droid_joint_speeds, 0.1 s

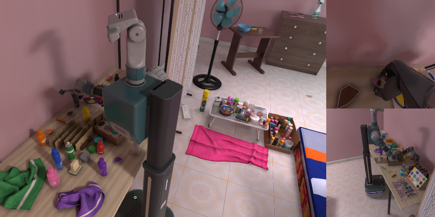R joints 35 16 -33 77 2 -76 51, 657 -140 25, 0 1 -100, 92 -40 -1, 17, tips 15 24 124, 15 69 125, 6 44 74, -10 40 66, -22 39 60. Torso joints 701. Base. Camera -438 600 988, 40 -68 -61, -82 -56 9

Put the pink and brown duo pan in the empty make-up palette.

[-0.01, -0.01, -0.01, -0.07, -0.02, 0.07, 0.01, 0.82, 0.000, 0.000, 0.000, 0.000, 0.000, 0.000, 0.000, 0.000, 0.000, 0.000, 0.000, 0.000, 0.000, 0.000, 0.000, 0.000, 0.000, 0.000, 0.00]
